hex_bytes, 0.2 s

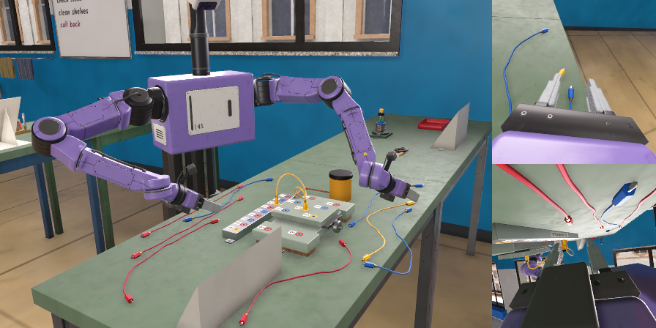R -129 543 1368, 69 51 52, -61 0 79, 48. L 507 542 1410, 71 50 49, 57 0 -82, 48. Base. Camera 605, -1 29 96, 100 3 0

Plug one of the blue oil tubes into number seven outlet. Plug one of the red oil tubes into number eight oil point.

8677FB82D7EE7F4809B8E7A280F83984B8027D8B8D800800800
